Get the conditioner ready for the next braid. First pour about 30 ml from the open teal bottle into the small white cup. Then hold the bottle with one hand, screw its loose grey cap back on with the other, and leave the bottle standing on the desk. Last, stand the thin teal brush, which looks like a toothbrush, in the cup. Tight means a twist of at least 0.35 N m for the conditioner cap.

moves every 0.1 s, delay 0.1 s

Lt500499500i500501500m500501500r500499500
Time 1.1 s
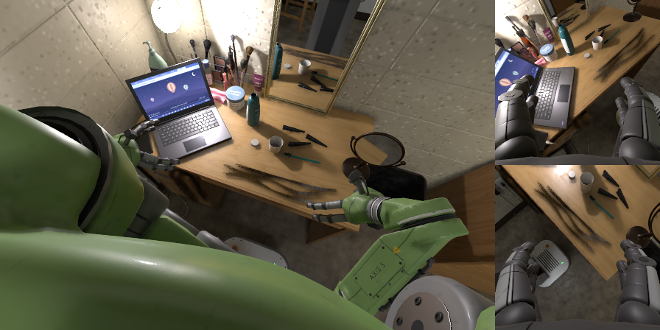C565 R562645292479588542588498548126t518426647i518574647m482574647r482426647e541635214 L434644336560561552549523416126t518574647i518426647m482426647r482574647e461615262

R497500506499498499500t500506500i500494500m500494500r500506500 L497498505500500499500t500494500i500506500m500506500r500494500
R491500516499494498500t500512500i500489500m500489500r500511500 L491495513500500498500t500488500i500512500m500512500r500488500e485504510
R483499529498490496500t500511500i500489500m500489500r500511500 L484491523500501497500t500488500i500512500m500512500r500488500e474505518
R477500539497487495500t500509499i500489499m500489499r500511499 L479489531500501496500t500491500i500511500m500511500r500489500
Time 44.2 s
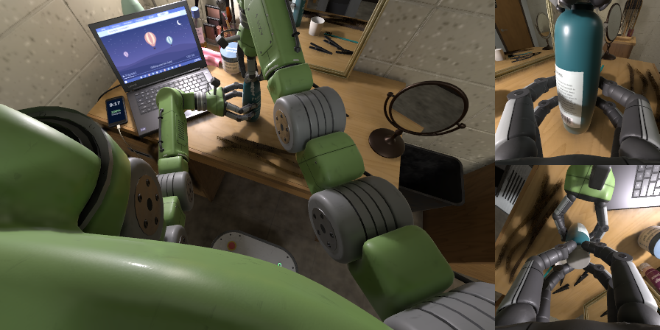C565 R507611374500600499463501593006t520492645i518514646m482515645r482488645e529573304 L506638373597518516517499401050t519533646i518467646m482465646r482535646e458621287

R501497498500514500500
R501497498500514500500 L500500498501500499500
R501497499500514500500
R501498499500513500500
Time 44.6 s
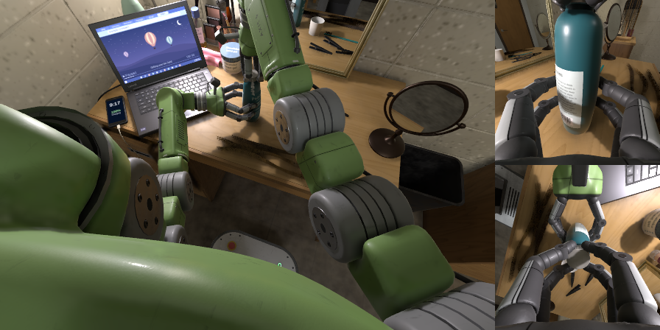C565 R507611374500600500480500598006t520492645i518514646m482515645r482488645e529574304 L506638373597518516517499401050t519533646i518467646m482465646r482535646e458621287

R502497498501513500500
R502497498501514500500
R501497498500514500500
R501497498500514500500
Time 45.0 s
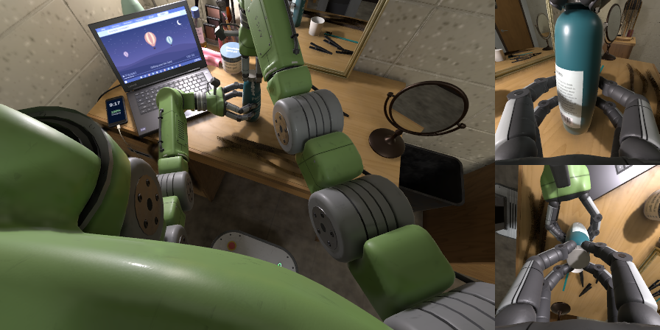C565 R507611374500600500503500600006t520492645i518514646m482515645r482488645e529575304 L506638373597518516517499401050t519533646i518467646m482465646r482535646e458621287

R501497498501514500500
R502497498501514500500
R501497498500513501500
R501497498500513501500
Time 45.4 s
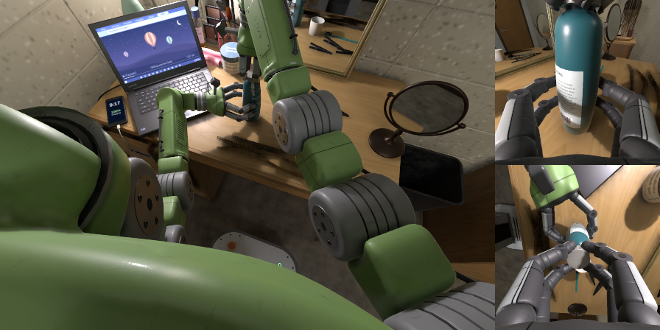C565 R507611374500600500523500597006t520492645i518514646m482515645r482488645e529575305 L506638373597518516517499401050t519533646i518467646m482465646r482535646e458621287

R502497498501514500500
R502497498501513500500
R501497498500508500500
hold
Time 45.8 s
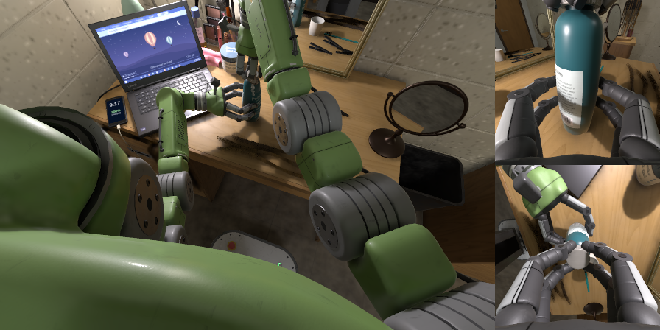C565 R507611374500600500542500591006t520492645i518514646m482515645r482488645e529576305 L506638373597518516517499401050t519533646i518467646m482465646r482535646e458621287

hold
R501497498501503500500
R502497498501507500500
R502497498500508500500
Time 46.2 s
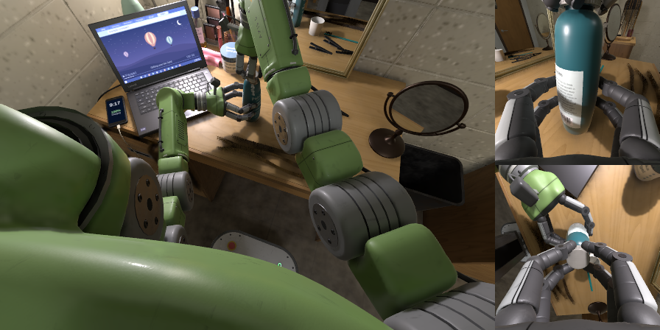C565 R507611374500600500546500589006t520492645i518514646m482515645r482488645e529576305 L506638373597518516517499401050t519533646i518467646m482465646r482535646e458621287

R501497498500508500500
R501497498500508500500
R501497498501508500500
R502497498501508500500
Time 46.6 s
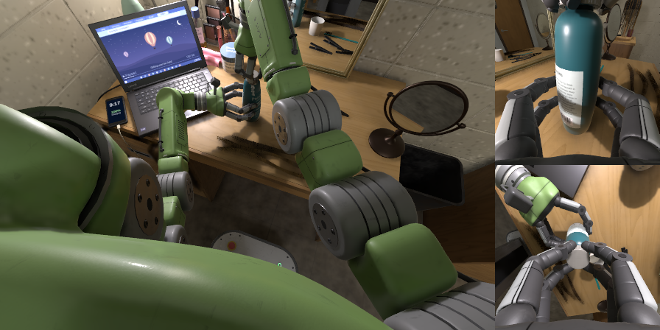C565 R506611374500600499556500583006t520492645i518514646m482515645r482488645e529576305 L506638373597518516517499401050t519533646i518467646m482465646r482535646e458621287

R502497498501508500500
R502497498500508501500
R501497498500508501500
R501497498500509500500
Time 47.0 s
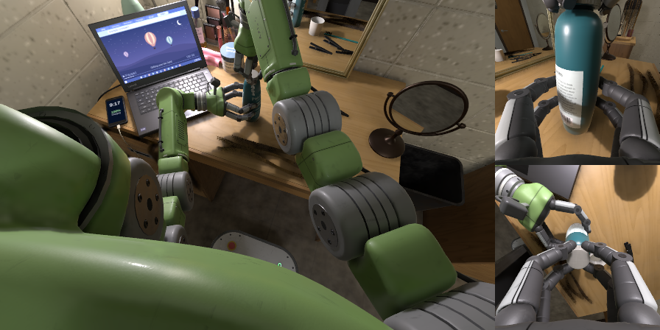C565 R507611374500600500566500575006t520492645i518514646m482515645r482488645e529576305 L506638373597518516517499401050t519533646i518467646m482465646r482535646e458621287

R501497498501508500500
R501497498501505500500
hold
hold
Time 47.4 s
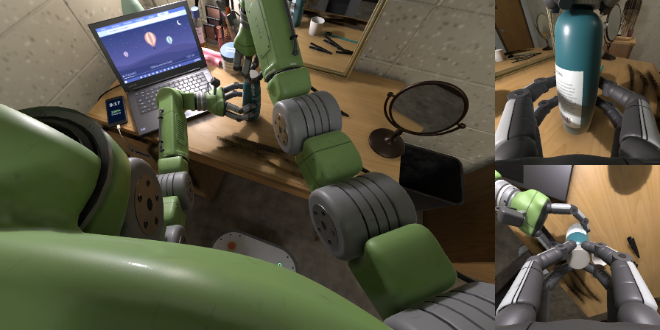C565 R507611374500600500574500568006t520492645i518514646m482515645r482488645e529576305 L506638373597518516517499401050t519533646i518467646m482465646r482535646e458621287

hold
hold
hold
Rt499517491i500475487m500476488r500525487
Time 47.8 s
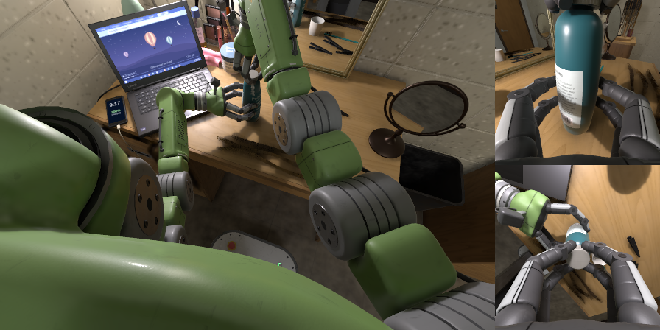C565 R506611374500600500574500567006t520492645i518514646m482515645r482488645e529576305 L506638373597518516517499401050t519533646i518467646m482465646r482535646e458621287

Rt499507497i500489496m500489496r500511496
Rt500499500i500501500m500500501r500500501
Rm500501500r500499500
Rt500499499i500501499m500502499r500500499
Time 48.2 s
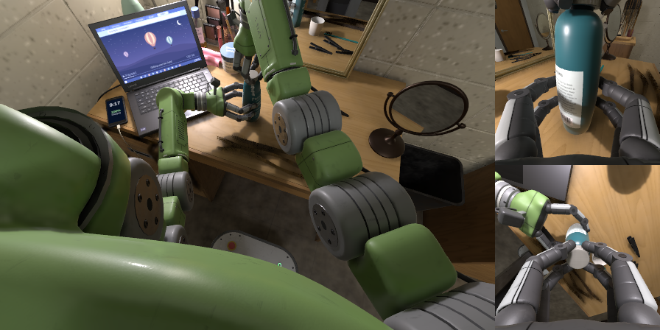C565 R506611374500600500574500567009t520490646i518515646m482515646r482486647e529576305 L506638373597518516517499401050t519533646i518467646m482465646r482535646e458621287

Rt500500499i500501499m500502499r500500499
Rt499497499i500504500m500504500r500498499
Rt498488499i500511500m500510500r500492499
Rt498487500m500508501r500491499
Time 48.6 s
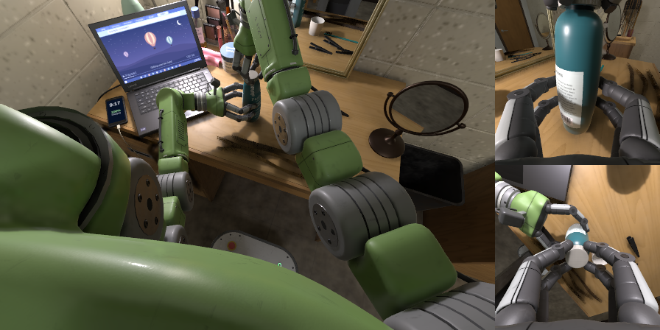C565 R507610374500600500574500568015t521486646i518517646m482518646r482482647e529576305 L506638373597518516517499401050t519533646i518467646m482465646r482535646e458621287

Rt498487500i500505500m500504500r500491499
Rt499496501m500500501r500497501
R501498498t500501501i500499501r500500501
R502497498500498500500r500502501
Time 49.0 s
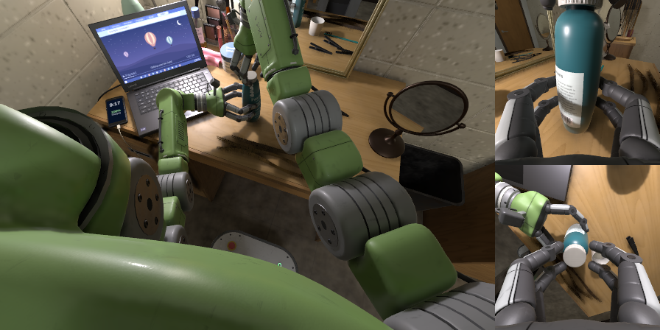C565 R507610374500600500574500568038t518472646i518525646m482525646r482473646e529576305 L506638373597517516517500401050t519533646i518467646m482465646r482535646e458621287

R502497498500481500500
R501499497500460500500t500501500
R501499497500448500500
R501499497500445500500
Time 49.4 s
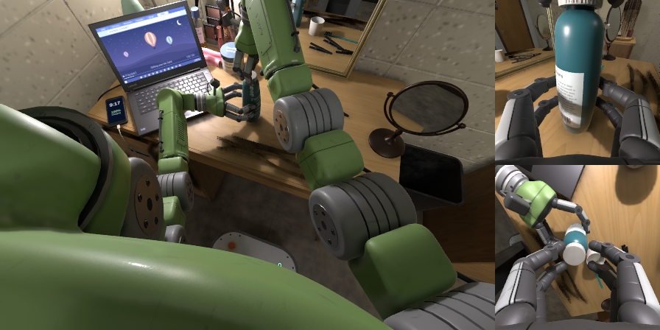C565 R507610374500600500552500586034t519475647i518525647m482524647r482475647e529574305 L506638373597517516517500401050t519533646i518467646m482465646r482535646e458621287

R501498498500444500500
R501499498500444500500
R501499498500445500500
R501499498500445500500
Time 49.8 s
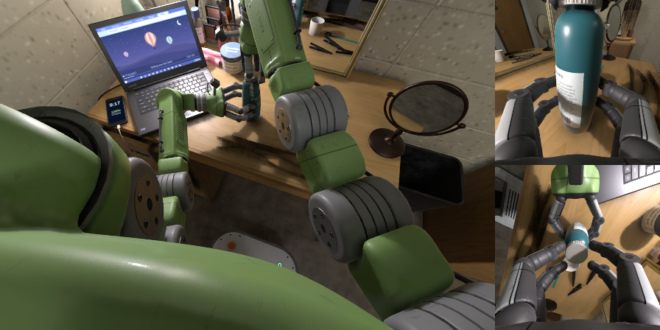C565 R507610374500600500473500596034t518475647i518525647m482524647r482475647e530572304 L506638373597517516517500401050t519533646i518467646m482465646r482535646e458621287

R501499498500444500500 Li501534488m501535488r501465489
R501499498500444500500 Li501534488m501535488r501465489
R500499498500445500500e502479495 Li501534488m501535488r501465489e500501501
R500499498500445500500e501485498 Li501534489m501535489r501465490
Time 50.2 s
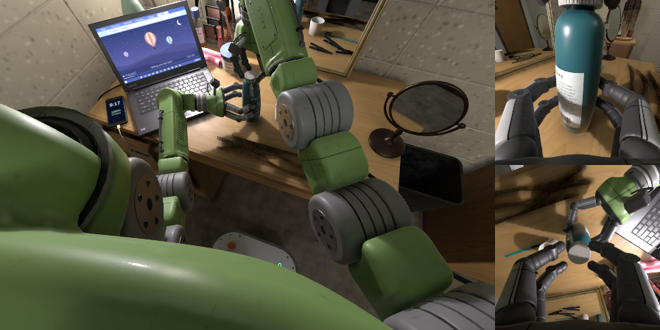C565 R507610374500600500411500546034t518475647i518525647m482524647r482475647e530568303 L506638373597517516517500401050t519533646i518467646m482465646r482535646e458621287

R501499498500444500500 Li501534489m501535489r501465490
R501500498500446500500e500500499 Li501534488m501535488r501465489
R501497498501463500500 Li501534488m501535488r501465489e500497501
R501499498500485500500 Li501534488m501535488r501465489
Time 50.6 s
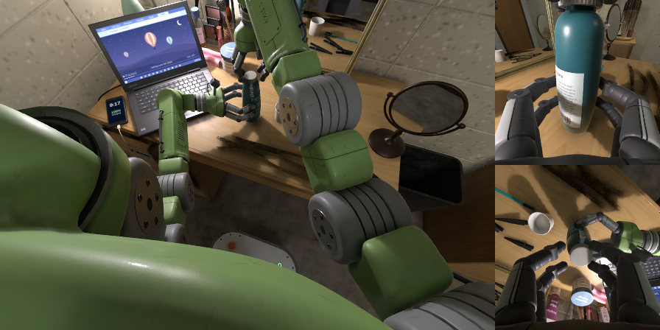C565 R507610374500600500405500468034t518475647i518525647m482524647r482475647e530564302 L506638373597517517517500401050t519533646i518467646m482465646r482535646e458623287

R501499498500497500500 Li501534488m501535488r501465489
Li501534488m501535488r501465489
Li501534488m501535488r501465489
Li501534488m501535488r501465489
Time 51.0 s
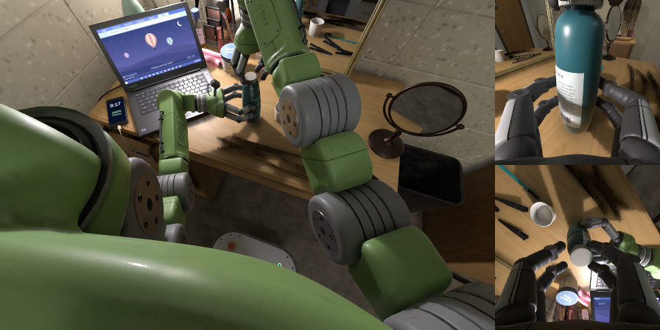C565 R507611374500600500411500455034t518475647i518525647m482524647r482475647e530564302 L506639373597517516517500401050t519533646i518467646m482465646r482535646e458623287

Rt500503500i500496500m500496500r500503500 Li501534488m501535488r501465489
Rt500505500i500494500m500494500r500505500 Li501534488m501535488r501465489
Rt500505500r500505500 Li501534488m501535488r501465489
Rt500505500i500494500m500500499r500505500 Li501534488m501535488r501465489
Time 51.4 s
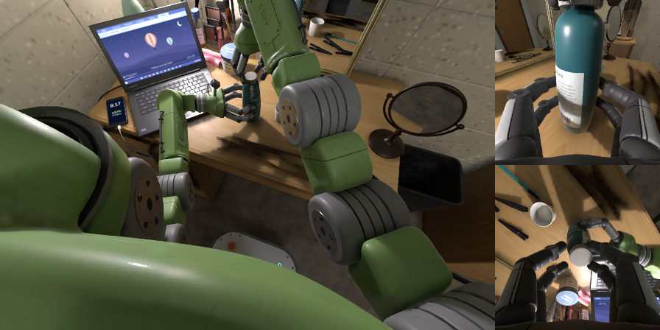C565 R507611374500600500411500455029t519478647i518522647m482522647r482477647e530564302 L506639373597517516517500401050t519533646i518467646m482465646r482535646e458622287

Rt500505500i500497500r500505500 Li501534488m501535488r501465489
Rt500505500i500499500r500505500 Li501534488m501535488r501465489
Rt500505500i500500499m500501500r500506500 Li501534488m501535488r501465489
Rt500505500r500506500 Li501534488m501535488r501465489
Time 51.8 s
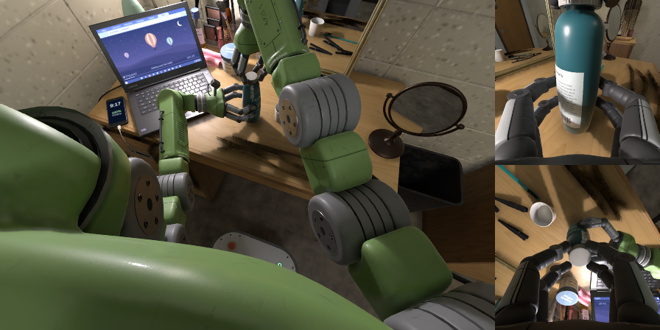C565 R507611374500600500411500455020t519484647i518520647m482522646r482483647e530564302 L506639373597517516517499401050t519533646i518467646m482465646r482535646e458622287

Rt500505500r500506500 Li501534488m501535488r501465489
Rt500505500r500506500 Li501534488m501535488r501465489
Rt500505500r500501500 Li501534488m501535488r501465489
Rt500501499i500497499m500498499r500503498 Li501534488m501535488r501465489
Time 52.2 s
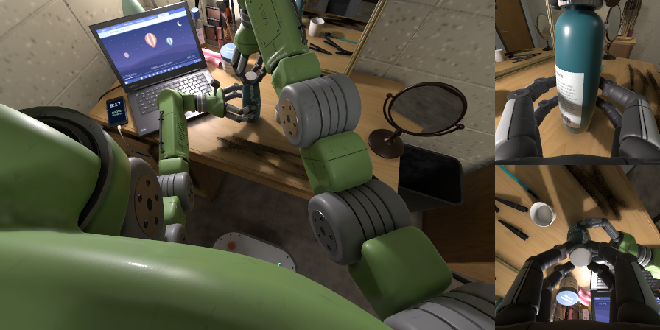C565 R507611374500600500411500455016t519490647i518521647m482523647r482488647e530564302 L506639373597517516517500401050t519533646i518467646m482465646r482535646e458622287

R500499498t500508495i500484494m500485495r500514493 Li501534488m501535488r501465489
Rt500515492i500473489m500474490r500525487 Li501534488m501535488r501465489
Ri500475490 Li501534488m501535488r501465489
R501498498 Li501534488m501535488r501465489
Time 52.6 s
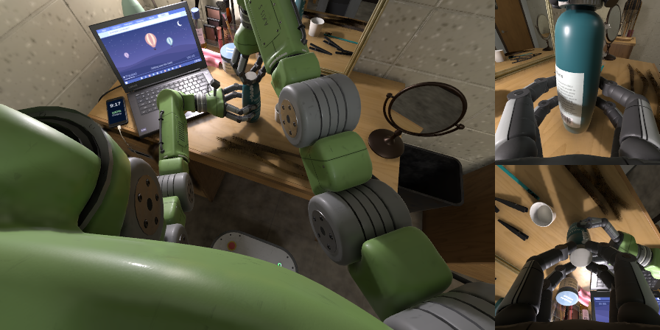C565 R507611374500600500411500455010t519492645i518518646m482520646r482491646e530564302 L506639373597517517517500401050t519533646i518467646m482465646r482535646e458622287

Rt499514493i500477490r500523488 Li501534488m501535488r501465489
Li501534488m501535488r501465489
Ri500476489m500478491r500524487 Li501534488m501535488r501465489
Ri500475489 Li501534488m501535488r501465489
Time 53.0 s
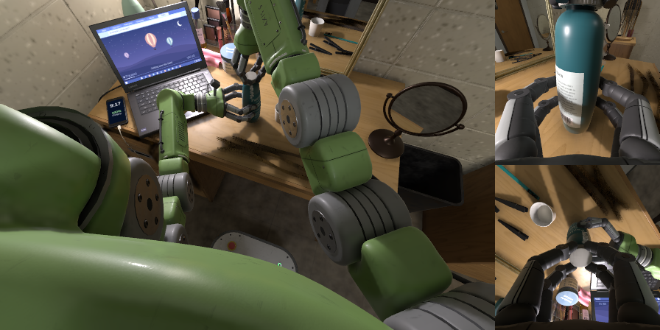C565 R507611374501600500411500455009t519493645i518518646m482519645r482492646e530564302 L506639373597517517517500401050t519533646i518467646m482465646r482535646e458622287

Rt499515492m500477490r500525486 Li501534488m501535488r501465489
R501497498i500474488m500476490 Li501534488m501535488r501465489
Rm500475489r500526485 Li501534488m501535488r501465489
Rt499516491i500473487 Li501534488m501535488r501465489
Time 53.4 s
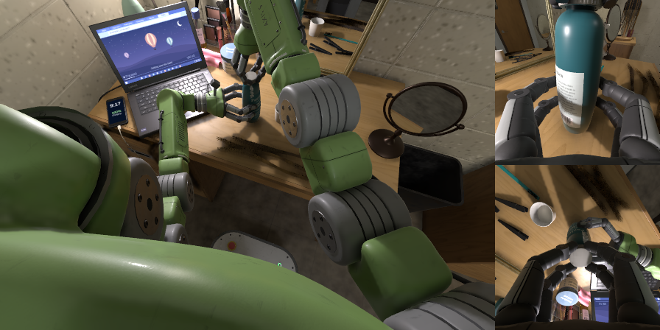C565 R507611374501600500411500455008t519493645i518518646m482519645r482492646e530564302 L506639373597517517517500401050t519533646i518467646m482465646r482535646e458622287

Ri500472487r500527485 Li501534488m501535488r501465489
Rt499517491i500472486m500474488r500528484 Li501534488m501535488r501465489
Ri500471486 Li501534488m501535488r501465489
R500497498500502501500t499517490i500470485m500473487r500529483 Li501534488m501535488r501465489
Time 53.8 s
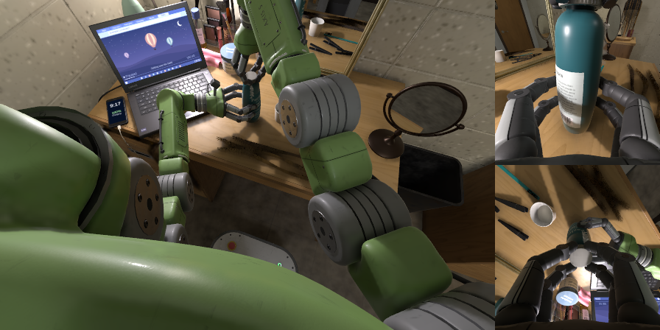C565 R507611374501600500411500455008t519494645i518517646m482518645r482492646e530564302 L506639373597517517517500401050t519533646i518467646m482465646r482535646e458622287

R500497498500508501500t499518490m500472486 Li501534488m501535488r501465489
R501497498500514500500 Li501534488m501535488r501465489
R501497498500517500500 Li501534488m501535488r501465489
R501497498500517500500 Li501534488m501535488r501465489
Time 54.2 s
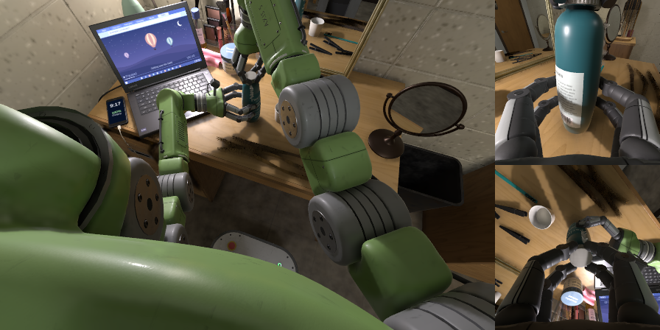C565 R507611374500600500406500465008t519494645i518517646m482518645r482492646e530565302 L506639373597517516517500401050t519533646i518467646m482465646r482535646e458622287

R501497498500517500500 Li501534488m501535488r501465489
R501497498500517501500 Li501534488m501535488r501465489
R500497498500517501500 Li501534488m501535488r501465489
R501497499501517500500 Li501534488m501535488r501465489
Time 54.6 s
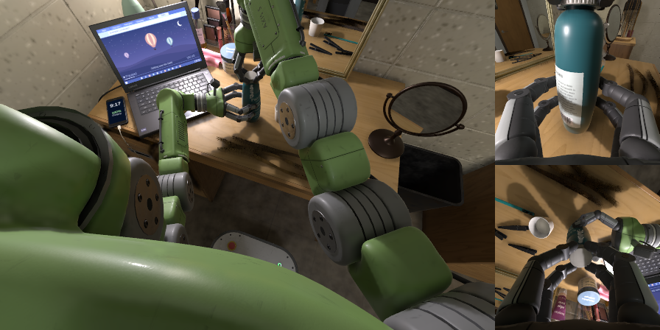C565 R507611374500600500401500490008t519494645i518517646m482518645r482492646e530567302 L506639373597517516517499401050t519533646i518467646m482465646r482535646e458622287

R501497499500517500500 Li501534489m501535489r501465490
R501497498500517500500 Li501534489m501535489r501465490
R501497498500517501500 Li501534488m502535488r502465489
R501497498501517501500 Li502535488m502535488r502465489
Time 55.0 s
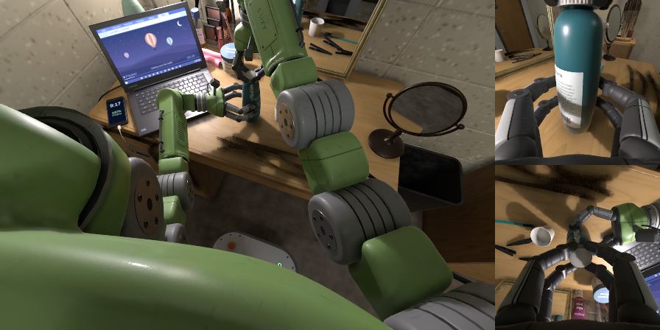C565 R507611374501600499401501515008t519494645i518517646m482518645r482492646e530568303 L506639373597517516517499401050t519533646i518467646m482465646r482535646e458622287

R501497499501517500500 Li502535488m502535488r502465489
R500497499500517500500 Li502534488m502535488r502465489
R501497499500517500500 Li502535488m502535488r502465489
R501497499501517501500 Li502535488m502535488r502465489
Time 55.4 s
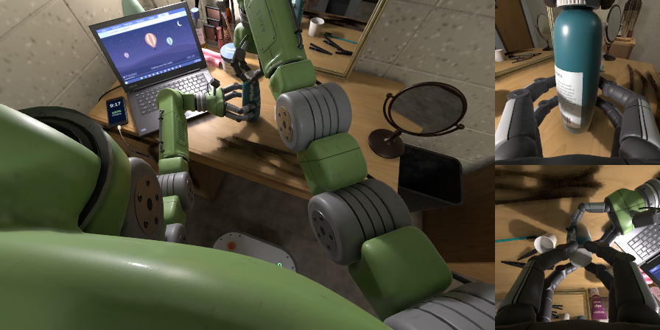C565 R507611374500600499408501539008t520494645i518517646m482518645r482492646e530570303 L506639373597517516517499401050t519533646i518467646m482465646r482535646e457622287

R501497498501517501500t498517491i501470485m501472487r501529483 Li502535489m502535489r502465490
R501497498500517500500i501470485m501472487r501529483e501497501 Li502535489m502535489r502465490e500502500
R501497499500517500500i501470485m501472487r501529483 Li502535488m502535488r502465489
R501497499501517500500i501470485m501473487r501529483 Li502535488m502535489r502466490
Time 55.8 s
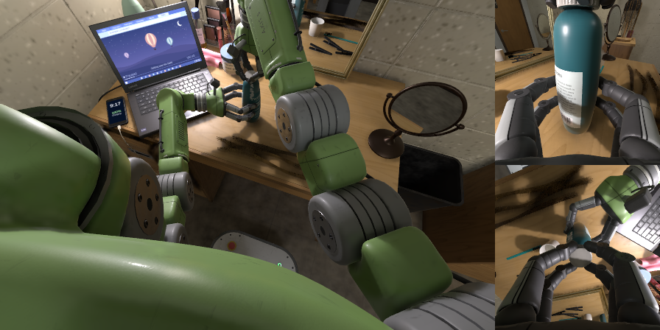C565 R507611373500600499421501561008t519494645i518517646m482518645r482492646e530570303 L506639373597517516517499401050t519533646i518467646m482465646r482534646e458622287

R501497499501517501500t498518490i501470485m501473487r501529483 Li502535488m502535488r502466489
R501497499501517501500i501470485m501473487r501529483 Li502535488m502535489r502466490
R502497499500517500500i501470485m501473487r501529483 Li502535488m502535489r502466490
R501497499500517500500i501470485m501473487r501529483 Li502535488m502535489r502466490
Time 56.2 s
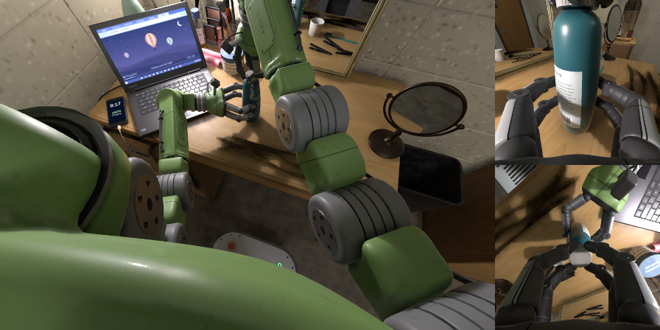C565 R507611374500600500438500579008t519493645i518517646m482518645r482492646e530572303 L506639374597517516517498401050t519532646i518466646m482465646r482534646e458623287

R501497499501517500500i502470485m502473487r501529483 Li502535488m502535489r502466490
R501497498501517500500i502470485m502473487r502529483 Li502535488m502535489r502466490
R502497498501517501500i502470485m502473487r502529483 Li502535488m502535489r502466490
R502496499501517501500i502470484m502473486r502529482 Li502535488m502535489r502466490
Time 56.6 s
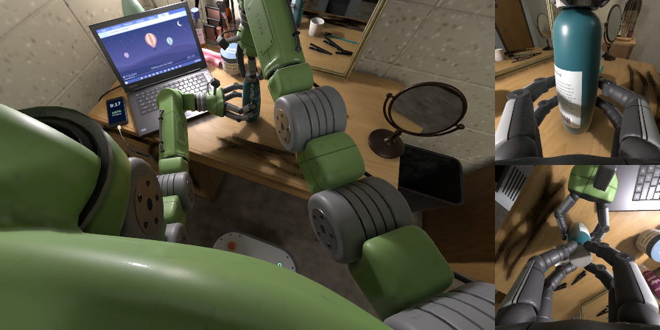C565 R507611373501600499460501592008t519493645i518517646m482518645r482491646e529572304 L506639374597517516517498401050t519532646i518466646m482465646r482534646e458623287

R502497499501517500500i502470485m502473487r502529483 Li502535488m502535489r502466490
R501497499501517500500i502470485m502473487r502529483 Li502535488m502535489r502466490
R501497499500518500500i502470485m502473487r502529483 Li502535488m502536489r502466490
R502496499500518500500i502470485m502473487r502529483
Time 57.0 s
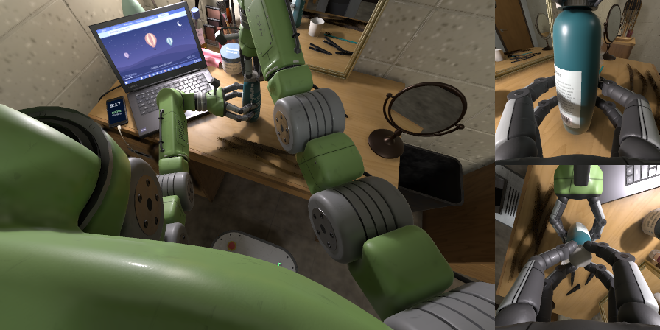C565 R507611374500600500483500599008t519493645i518517646m482518645r482492646e529574304 L506639373597518516516499401050t519532646i518466646m482464646r482534646e458622287

R502496499501518500500i502470485m502473487r502529483
R502497499501517500500i502471485m502473487r502529483
R502497499501513500500i502471485m502473487r502529483
R502496499501509500500i502471485m502473487r502529483
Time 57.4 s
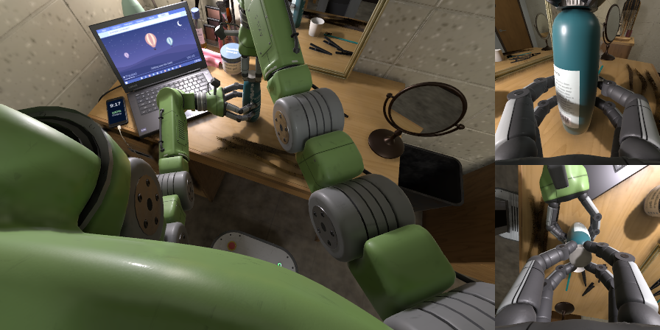C565 R507611374500600499507501600008t519493645i518517646m482518645r482492646e529574305 L506639373597518515516499401050t519531645i518465647m482463647r482533645e458622287

R502496498501507500500i502471485m502472487r502529483
R502497498501507501500i502471485m502472487r502529483
R502497499501508501500i502471485m502472486r502529483
R502496499501508500500i502471485m502472486r502529483
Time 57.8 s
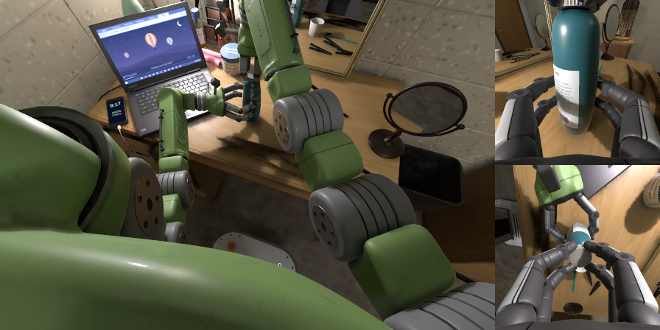C565 R507611374500600499516501599008t519493645i518517646m482518646r482492646e529575305 L506639373597517515515499401050t519531645i518465647m482463647r482533645e458622288

R502496499501508500500i502471485m502472486r502529483
R502497498501508500500i502471485m502472486r502529483
R502497498501508500500i502471485m502472486r502529483
R502496499501507500500i502471485m502472486r502529483
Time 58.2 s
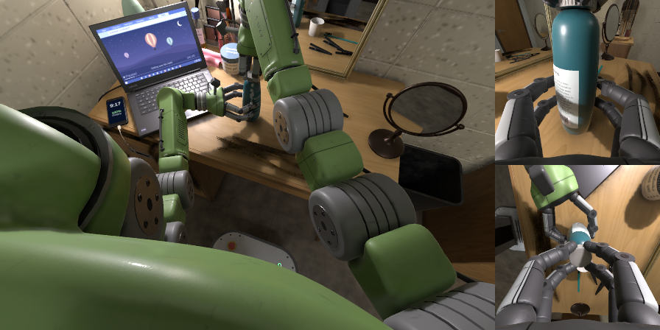C565 R507611374500600499525501597008t519493645i518517646m482518645r482492646e529575305 L506639373597518515515499401050t519531645i518465647m482463647r482533645e457622288

R501499497500500500500i502471485m502472486r502529483 L500499499500500500500
Ri502471485m502472486r502529483 L500499499
Ri502470485m502472486r502529483
Ri502470485m502472486r502529483
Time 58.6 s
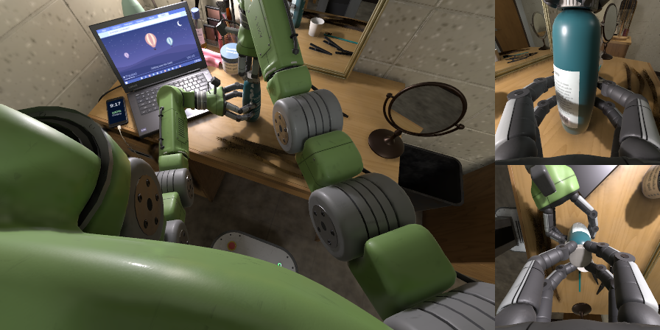C565 R506611373500600499525501597008t519493645i518517646m482518645r482492646e529575305 L506639373598518513513498401050t519531645i518465647m482463647r482532645e457622289

Ri502470485m502472486r502529483
Ri502470485m502472486r502529483
Ri502470485m502472486r502529483
Ri502470485m502472486r502529483
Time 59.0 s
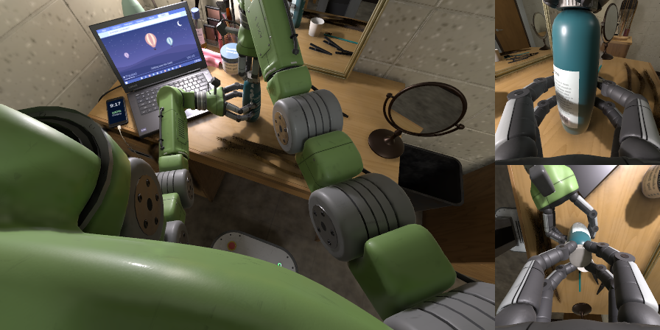C565 R506611373500600499526501597008t519493645i518517646m482518645r482492646e529575305 L506639373597518513514499401050t519531645i518465647m482463647r482532645e457622289

Ri502470485m502472486r502529483
Ri502470485m502472486r502529483
Ri502470485m502472486r502529483
Ri502470485m502472486r502529483
